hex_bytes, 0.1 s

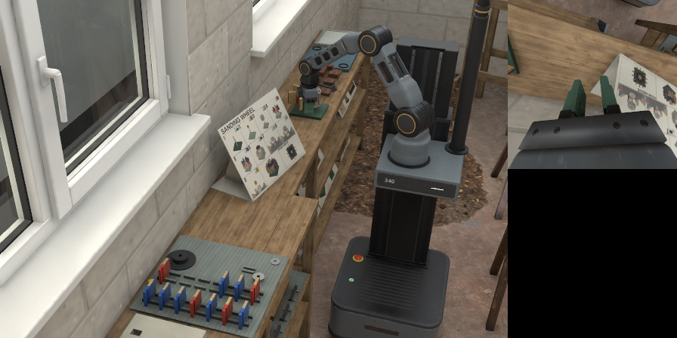R 224 1266 2509, -1 100 0, 13 1 -99, 27. Base. Camera 1437, 0 53 85, 100 0 0

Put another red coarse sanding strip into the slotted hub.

800800800800800800B7D9458007FE
